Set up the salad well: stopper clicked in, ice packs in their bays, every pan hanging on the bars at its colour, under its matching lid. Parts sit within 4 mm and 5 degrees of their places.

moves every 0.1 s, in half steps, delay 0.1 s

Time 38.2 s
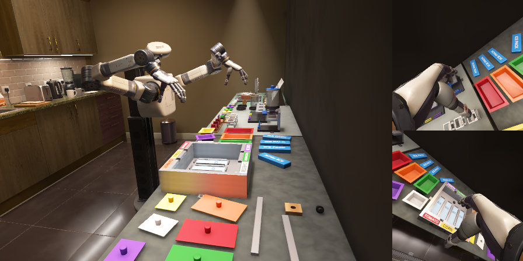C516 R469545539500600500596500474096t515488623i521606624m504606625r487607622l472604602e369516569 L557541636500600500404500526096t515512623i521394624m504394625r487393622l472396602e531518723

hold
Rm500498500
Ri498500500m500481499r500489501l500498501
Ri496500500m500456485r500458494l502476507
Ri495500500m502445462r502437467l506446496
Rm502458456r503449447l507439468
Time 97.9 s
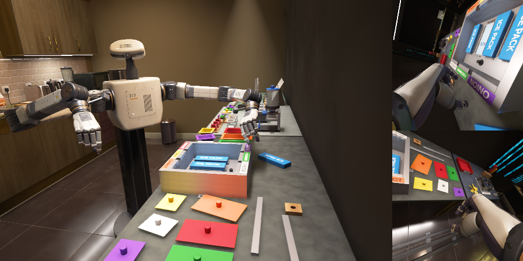C516 R406573462500600500559500419014t515527624i515567625m506544574r490540566l479539559e315550505 L559592518526589462567512573043t515493624i515414625m506456574r490459566l479461560e542555629

L589508545499518486500
L574524540497516486500
L558542531497516486500
L541566522497516488500
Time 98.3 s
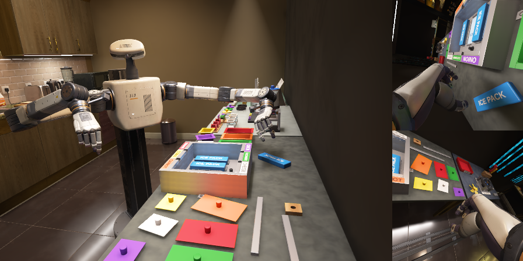C516 R406573462500600500559500419014t515527624i515567625m506544574r490540566l479539559e315550505 L578594528529586457576507564043t515493624i515414625m506456574r490459566l479461560e542557629

L525580513497516488500
L510584505497512490500e493530488
L504568502500508494500
L500538500500504496500
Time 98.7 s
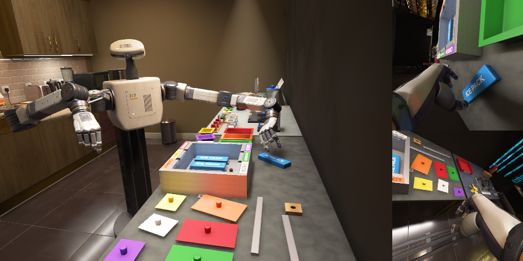C516 R406574462500600500559500419014t515527624i515567625m506544574r490540566l479539559e315550505 L584609531530582452583502555043t515493624i515414625m506456574r490459566l479461560e540563626

hold
hold
hold
L502518502t500498500i500502500
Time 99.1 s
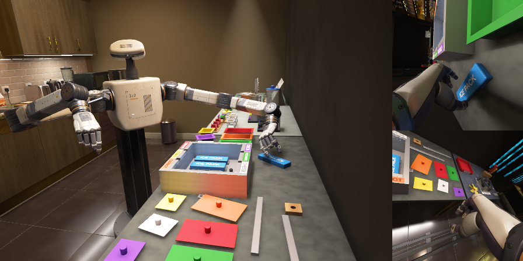C516 R406573462500600500559500419014t515527624i515567625m506544574r490540566l479539559e315550505 L584614531531582451584500554043t515493624i515414625m506456574r490459566l479461560e540565626

L502534502t500496500i500505500
L500536500
L500524498t500496500i500505500
L500514498t500496500i500505500
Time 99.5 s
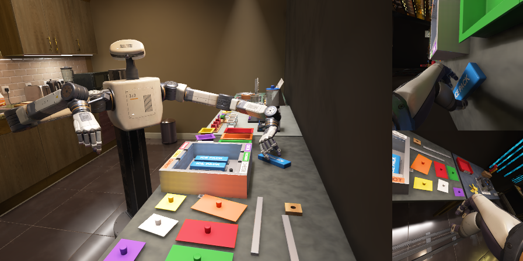C516 R406573462500600500559500419014t515527624i515567625m506544574r490540566l479539559e315550505 L584619531531582452584500554039t515491624i515417625m506456574r490459566l479461560e539567625

L500504500i500505500
Lt500497500i500505500
Lt500496500i500502500
Lt500496500i501500500
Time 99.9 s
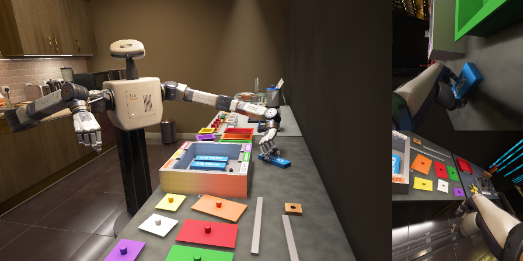C516 R406573462500600500559500419014t515527624i515567625m506544574r490540566l479539559e315550505 L584621531531582451584500554032t515486624i515423625m506456574r490459566l479461560e539568624

Lt501497500i501504500
Lt501490499i501513498m500500498r500500498l500500498
Lt502482497i502522496m500500497r500500497
Lt501479496i502522495m500500497l501500497
L500486500t502477495i503523494m500500497r500500497
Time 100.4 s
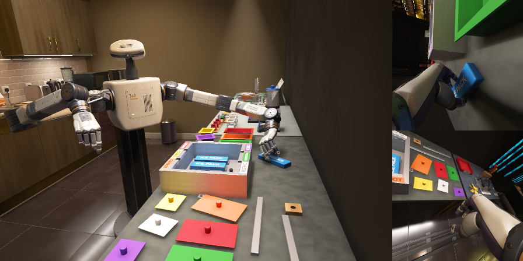C516 R406573462500600500559500419014t515527624i515567625m506544574r490540566l479539559e315550505 L584621531531582452584500554029t515485624i515425625m506456572r490459564l479461558e539568624

L500460500m500500497r500500497l501499497
L500428498m500500497
L498402500t501478496m500500497r500500497l500500498e513456513
L494394498500498500500m500500497l500500498e513452515
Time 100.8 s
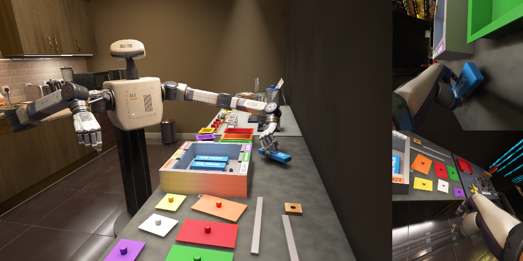C516 R406573462500600500559500419014t515527624i515567625m506544574r490540566l479539559e315550505 L584611531531582451584500554029t516484624i516425625m506456568r490459561l479460555e540565626

L486400497500496500500e511456519
L469420490500494500500i502522495m500500497r500499497l500499498e509466522
L451438483500488502500
L431460476500482502500
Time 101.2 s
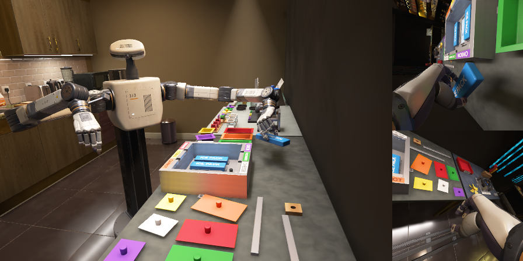C516 R406574462500600500559500419014t515527624i515567625m506544574r490540566l479539559e315550505 L581594530532582452583500556029t516484624i516425625m506456565r490459558l479460553e542557630

L412478469500478500500t501477495m500499499r499499499l500499499
L400492463500476500500
L394500462500474500500e502484504
L392502460500474502500e501478490
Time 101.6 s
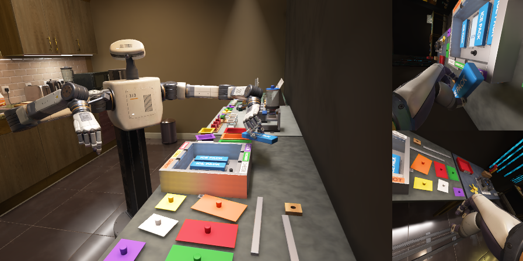C516 R406573462500600500559500419014t515527624i515567625m506544574r490540566l479539559e315550505 L562589523540582459572500570029t516484624i516425626m506455563r490458556l478459551e542554635

L392500460498474502500
L390500460498474502500
L392502462500474500500
L394502460500472500500
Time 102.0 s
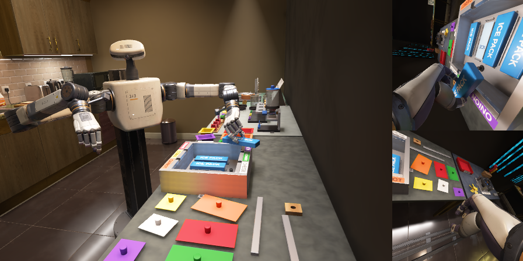C516 R406573462500600500559500419014t515527624i515567625m506544574r490540566l479539559e316550505 L539589514546582467558500582029t516484624i516425626m506455563r490458556l478458551e542550631

L394502460500472502500
L394500460498472502500
L396500460498472500500
L402508461500474500500e463506406
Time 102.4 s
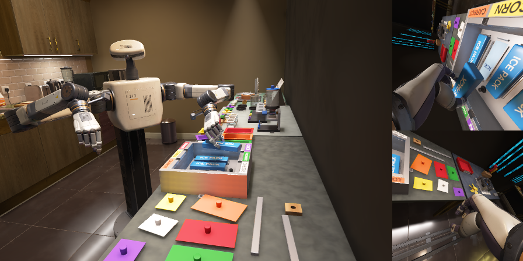C516 R406573462500600500559500419014t515527624i515567625m506544574r490540566l479539559e316550505 L517590506552582477540501592029t516484624i516425626m506455563r490458556l478458551e539551615

L414520467500478500500e459508414
L435544478500484500500e464522436
L461574488500490500500e476540465
L484588495e485548487
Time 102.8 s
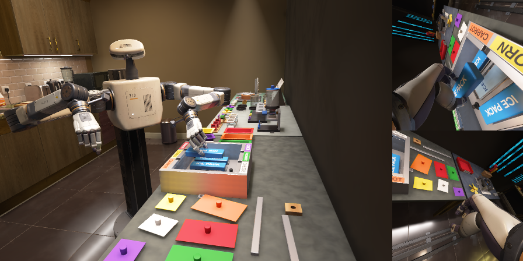C516 R406574462500600500559500419014t515527624i515567625m506544574r490540566l479539559e315550505 L502595500554582484528500596029t516484624i516425626m506455563r490458556l478458551e532554598

L496586498e490546497
L498564500e494536502
L498530500e498516502
hold
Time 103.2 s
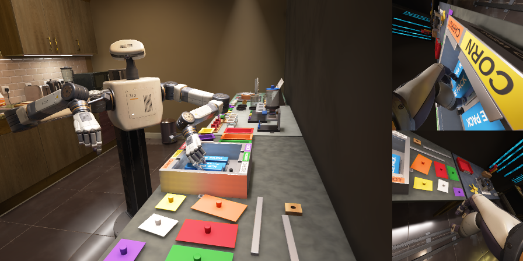C516 R406573462500600500559500419014t515527624i515567625m506544574r490540566l479539559e315550505 L500613499555582485526500597029t516484624i516425626m506455563r490458556l478458551e529563596

hold
hold
L500510500
L500522500500500498500
L500526502
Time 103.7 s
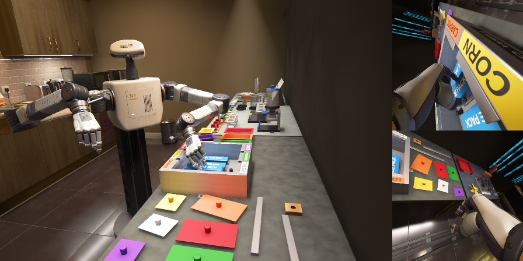C516 R406573462500600500559500419014t515527624i515567625m506544574r490540566l479539559e315550505 L500613499555582485526501597029t516484624i516425626m506455563r490458556l478458551e529564596

L500518500
hold
L498502500
hold
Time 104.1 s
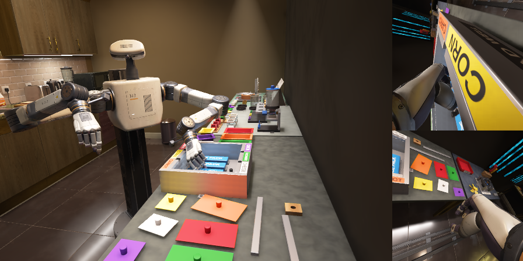C516 R406573462500600500559500419014t515527624i515567625m506544574r490540566l479539559e315550505 L500618499555582485526500597029t516484624i516425626m506455563r490458556l478458551e528566596

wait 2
Lt500489499i500512498
Lt501500500i500501500
Lt500502500i500498500
Lt500504500i501496500
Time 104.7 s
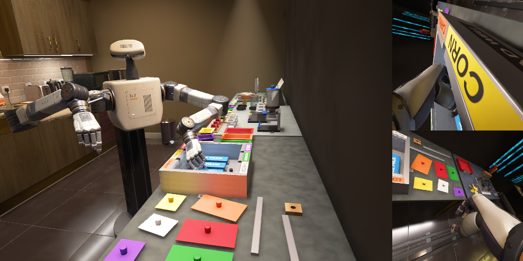C516 R406573462500600500559500419014t515527624i515567625m506544574r490540566l479539559e315550505 L500618499555582485526500597030t516485625i515424626m506455563r490458556l478458551e528566596

L500498500t499505500i500493500m500501503r500501502l500501501
Lm500501507l500501504
Lt499501500i499497500m500502507r500501506l500501503
L502490502m500500506r500501504l501501505
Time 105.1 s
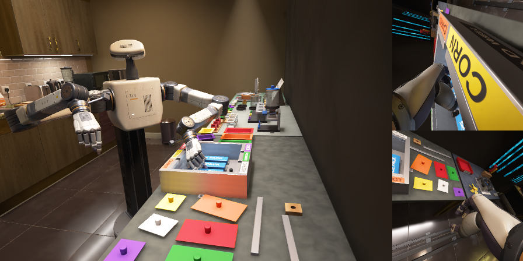C516 R406573462500600500559500419014t515527624i515567625m506544574r490540566l479539559e315550505 L500617499555582485526500597038t516490625i516418626m506456566r490459558l478459553e528566596

L502470502m500500505l501501504
L509452510500496502500r500500502l501501504
L517442525500490506500r500500502
L536442544501482512500r500500502e528466539
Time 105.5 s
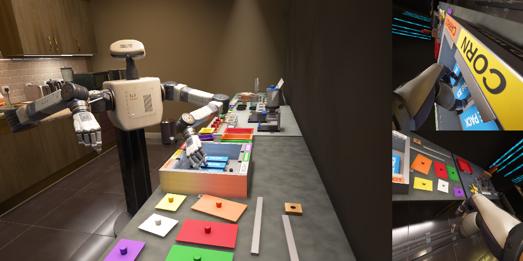C516 R406573462500600500559500419014t515527624i515567625m506544574r490540566l479539559e315550505 L501612500555582485525500597038t515489625i515417626m506457573r490460562l478461558e530563597

L552450563501476518500r500500502
L562456575501472520500r500500502l500500501
L564460579503470522500
L564458579503470522500
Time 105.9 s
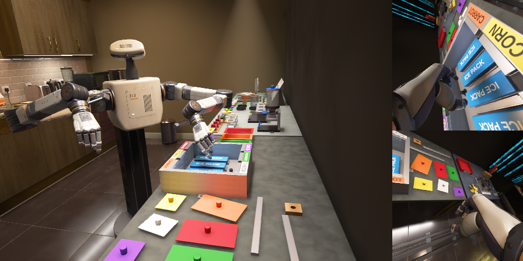C516 R406573462500600500559500419014t515527624i515567625m506544574r490540566l479539559e315550505 L508602510549587492512502599038t515489625i515417626m506457574r490460565l479461559e536558609

L564458579503470520500e527474585
L564458581501470520500
L564458581499468520500
L564460581497470520500
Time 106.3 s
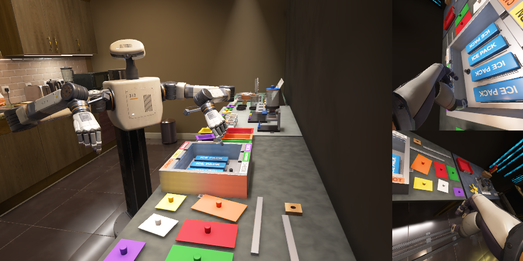C516 R406573462500600500559500419014t515527624i515567625m506544574r490540566l479539559e315550505 L523593530533594503487501599038t515489625i515417626m506457574r490460566l478461560e542553626

L564460579495470520500
L564460581493470520500
L565458583491470521500
L565458583493470520500
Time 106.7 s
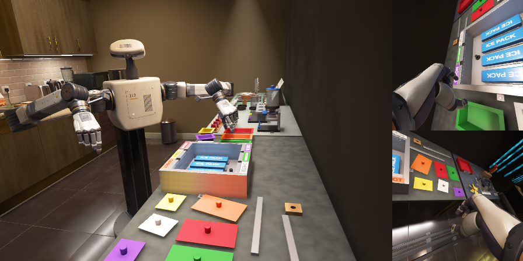C516 R406574462500600500559500419014t515527624i515567625m506544574r490540566l479539559e315550505 L536584547518598505465502594038t515489625i515417626m506456574r490460566l478461560e542551646

L567458583493468518500
L558464573493472516500
L543474556495480512500
L526484533496488508500
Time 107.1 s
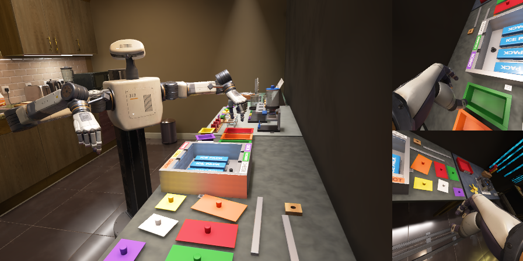C516 R406573462500600500559500419014t515527624i515567625m506544574r490540566l479539559e315550505 L548576564503600501445501584038t515489625i515417626m506457574r490460566l478461560e539548665

L513494513
L504498502
hold
hold
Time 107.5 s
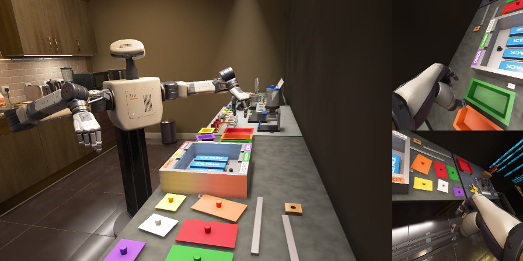C516 R406573462500600500559500419014t515527624i515567625m506544574r490540566l479539559e315550505 L552574568500600499441500581038t515489625i515417626m506456574r490460566l478461560e537547669

hold
Rt500496501i500505501m500500504
Rt500484502i501516502m499504521
Rt500471501i505530501m498526543
Rt500468499i505529499m497549545
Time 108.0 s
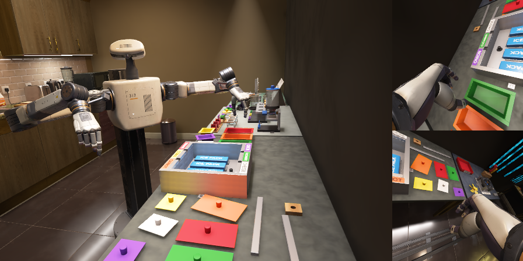C516 R406573462500600500559500419028t515518626i516578627m506544588r490540566l479539559e315550505 L551574568500600499441500581038t515489625i515417626m506456574r490460566l478461560e538547669

Rt500475497i506522496m501550528
Ri505511497m502538508
Rm502520500
hold
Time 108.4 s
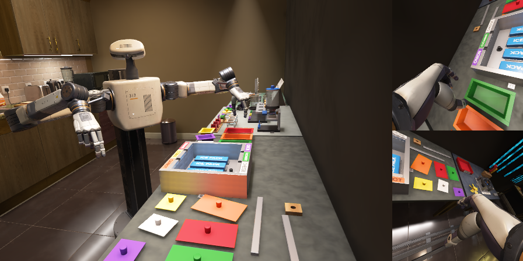C516 R406573462500600500559500419096t515488623i523603625m506600626r490540566l479539559e315550505 L551574568500600499441500581038t515489625i515417626m506456574r490460566l478461560e538547669

hold
B501498503
B504494510
B509489520
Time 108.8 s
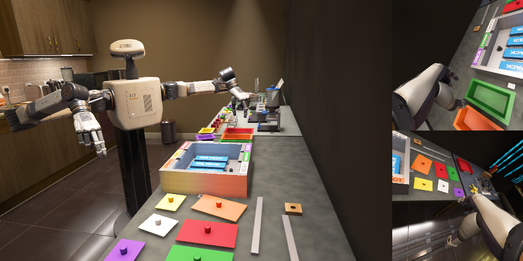C516 R407573462500600499559500420096t515487623i524606624m506606625r490540566l479539559e316550505 L551574569500600499441500580038t515489625i515417626m506456574r490460566l478461560e537547669

B514483530
B518477540
B521471549
B523465557
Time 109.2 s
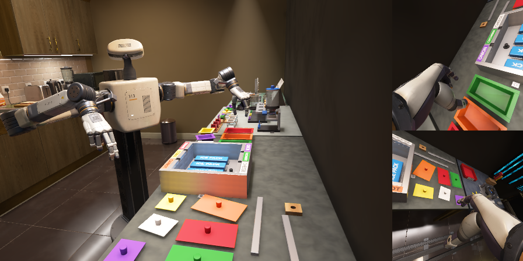C516 R418573454500600499566500425096t515487623i524606624m506606625r490540566l479539559e324550489 L553574573500600499434500575038t515489625i515417626m506456574r490460566l478461560e530547672

B525459564
B525454569
B524449573
B523445576
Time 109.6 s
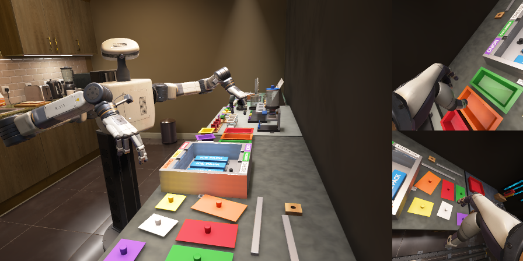C516 R446573439500600500581500441096t515487623i524606624m506606625r490540566l479539559e343550457 L552574585500600499419500559038t515489625i515417626m506456574r490460566l478461560e511547676

B521442578
B517440580
B513440579
B509442576
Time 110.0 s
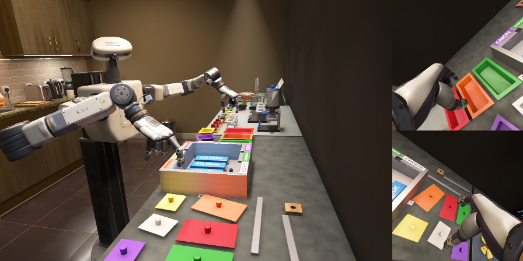C516 R473574429500600500593500462096t515487623i524606624m506606625r490540566l479539559e370550422 L541574596500600499407500538038t515489625i515417626m506456574r490460566l478461560e480547675

B505445573
B502448569
B499453562
B497459555
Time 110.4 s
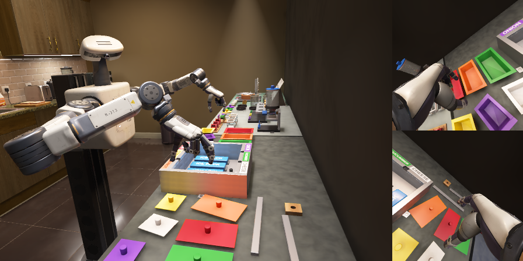C516 R493573428500600500599500483096t515487623i524606624m506606625r490540566l479539559e396550398 L523574606500600500401501517038t515489625i515417626m506456574r490460566l478461560e447547669

B496465548
B496472540
B496480530
B497487520
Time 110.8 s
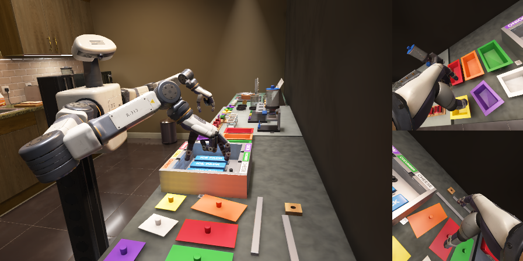C516 R504573431500600500600500497096t515487623i524606624m506606625r490540566l479539559e413550387 L509574611501600500400501503038t515489625i515417626m506457574r490460566l478461560e423547662

B499493510
hold
hold
hold
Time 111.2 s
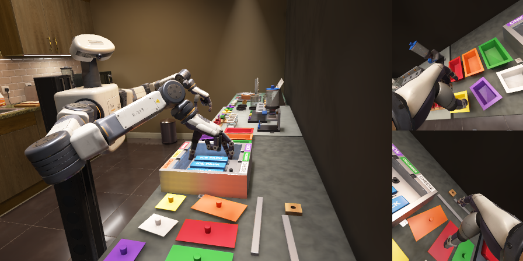C516 R506574432500600500600500500096t515487623i524606624m506606625r490540566l479539559e417550384 L506574612500600500400500500038t515489625i515417626m506456574r490460566l478461560e416547660

hold
hold
R502502498t500503501i500499501m500499500
R513510489500502500500t500517502i500488501m500488500
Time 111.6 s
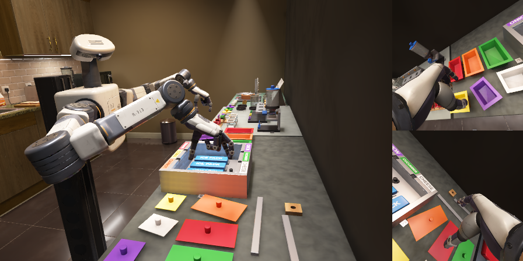C516 R506573432500600500600500500096t515488623i524606624m506606625r490540566l479539559e417550384 L506574612500600500400500500038t515489625i515417626m506457574r490460566l478461560e417547660

R527522477i500488501
R546538459500504500500t500513500i500487500m501488500
R559552447500508500500t500509499i500489500m501488500
R567556442500508500500t500511500i500488500m500488500
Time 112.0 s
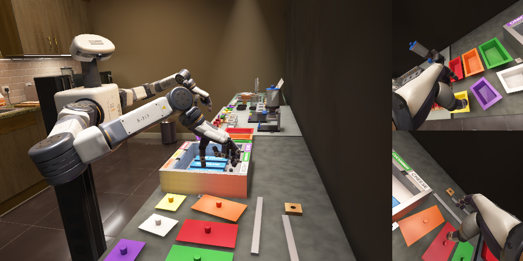C516 R511578427500600500600500498075t515504625i524593625m506594625r490540566l479539559e418551385 L506574612500600500400500500038t515489625i515417626m506456574r490460566l478461560e417547660

R567556440500508500500t500515500i500488500m500488500
R567556440500508500500t500512500i500488500m500488500
R567556440500508498500t500502500i500498500m500498500
R569556440498508498500t501514497i499492499m500492498r500500498l500500499
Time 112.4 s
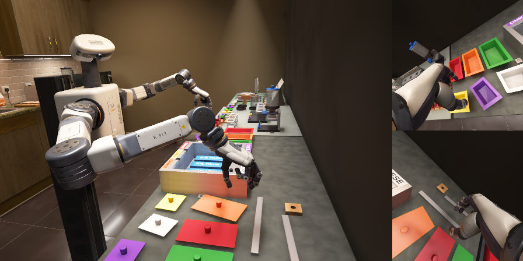C516 R527591414499600500600501492042t515519624i524576625m506577625r490540566l479539559e425555387 L506574612500600500400500500038t515489625i515417626m506456574r490460566l478461560e417547660

R569556440498508498500t500502500i499497500m500497500r499500500l500500501
R569556440500508498500t501516497i499489499m500490498r500500498l500500499
R569556440500508498500t500496501i501500500m500499501r500500501l500500501
R569556440500508500500i501501500
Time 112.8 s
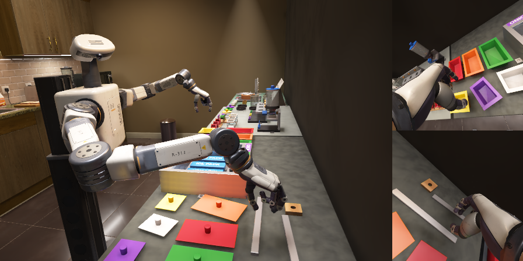C516 R541603401500600501599500486026t516529623i523569625m506571624r490540565l479539559e434560393 L506574612500600500400500500038t515489625i515417626m506456574r490460566l478461560e417547660

R567556442498508500500m500502501
R554554455498506498500e555508545
R534548470498504498500e540508536
R517526483t500499500
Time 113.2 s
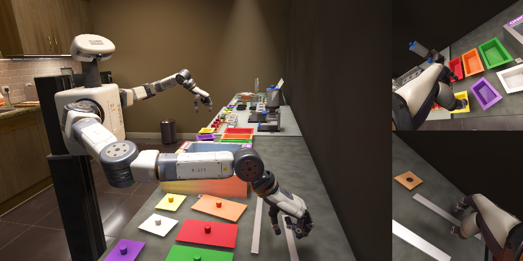C516 R553615391499600500598501481035t515522624i524572625m506572625r490540566l479539560e447564403 L506574612500600500400500500038t515489625i515417626m506457574r490460566l478461560e417547660

R506510496500502498500
hold
hold
hold
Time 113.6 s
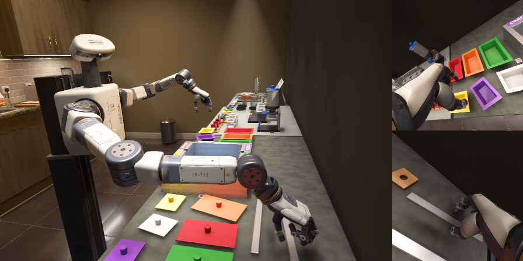C516 R555617389500600500598500480036t515522624i524572625m506572625r490540566l479539560e450565405 L506574612500600500400500500038t515489625i515417626m506456574r490460566l478461560e417547660

R500522498t500505500i500496500m500495500
R500542498
R500536498i500496500m500495500
Rt500504500i500496500m500495500
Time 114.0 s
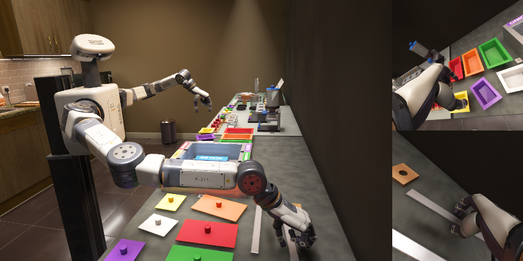C516 R555621389500600500598500480029t515525624i524569625m506569625r490540566l479539560e450567406 L506574612500600500400500500038t515489625i515417626m506456574r490460566l478461560e416547660

R500500500i500496500m500495500
Rt500504500i500496500m500495500
Rt500504500i500496500m500495500
Rt500504500i500496500m500495500
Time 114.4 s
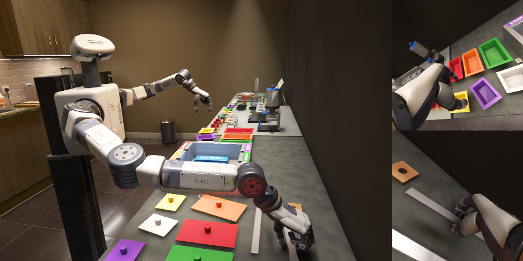C516 R555623389500600500598500480020t515529624i524564625m506562625r490540566l479539560e450567407 L506574612500600500400500500038t515489625i515417626m506456574r490460566l478461560e416547660

Rt500499500i500496500m500500499
Rt500499500i500495500m500501499
Rt500507498i499498499m500496498
R500502500t501517495i498495498m499492497r500500498l500500498
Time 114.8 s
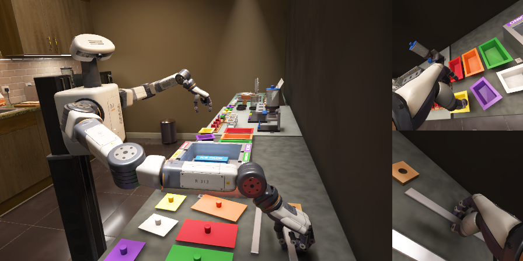C516 R555623389500600500598500480019t515528625i524560626m507562625r490540566l479539560e450567407 L506574612500600500400500500038t515489625i515417626m506456574r490460566l478461560e416547660

Rt502525492i498492497m499488496r500500497l501500497
Rt503524492i498491497
R500496500i499490496r500500497l501501497
R500476500498496500500r500500497
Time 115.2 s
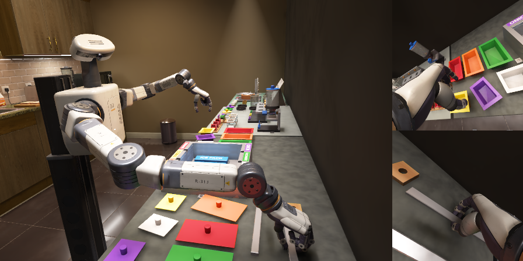C516 R555623389500600500598500480015t515531624i523561625m506560625r490540563l479539557e450567407 L506574612500600500400500500038t515489625i515417626m506456574r490460566l478461560e416547660

R500448500498490498500t502523492m500488495l500500498
R498418506500480496500r500500497l500500498
R493404514500470494500
R487412527500464494500i498491497r500501497l500501498
